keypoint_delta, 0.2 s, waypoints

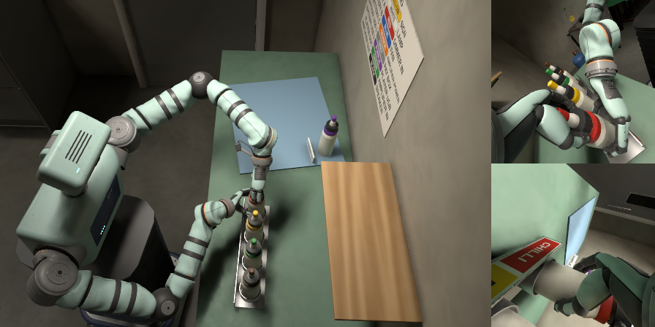R 38 1210 632, 85 53 -6, 7 0 100, 50, tips 12 9 104, 17 71 105, 3 72 105. L 41 1128 634, 1 100 0, 3 0 100, 36, tips 13 -15 105, 20 -64 105, 5 -64 105. Base. Camera 1306, 0 83 55, 100 0 0

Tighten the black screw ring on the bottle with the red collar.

R499500500502500514499500486t502536490i500476496m501485497 L500500499501500486495499514t500497499i500501500m500501500 B499499500
